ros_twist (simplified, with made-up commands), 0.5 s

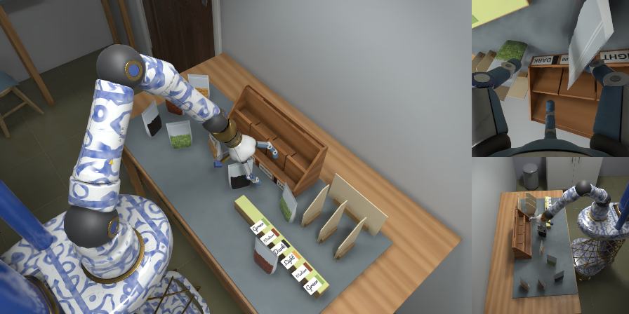R 566 -23 131, 38 -38 -84, 76 65 4, 102, tips 0 -59 146, 51 29 147, -51 30 147. Base. Camera 47 -488 1078, 41 46 -79, 74 -67 0

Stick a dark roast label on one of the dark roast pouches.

twist: {linear: {x: -0.024, y: 0.041, z: -0.025}, angular: {x: 0.44, y: 0.25, z: -0.44}}
gripper: {position: 0.069}
thumb: {thumb_x: 0.000, thumb_y: 0.027, thumb_z: 0.001}
index: {index_x: -0.032, index_y: -0.019, index_z: 0.000}
middle: {middle_x: 0.032, middle_y: -0.018, middle_z: 0.000}
cmd_vel: {linear: {x: 0.000, y: 0.000}, angular: {z: 0.000}}
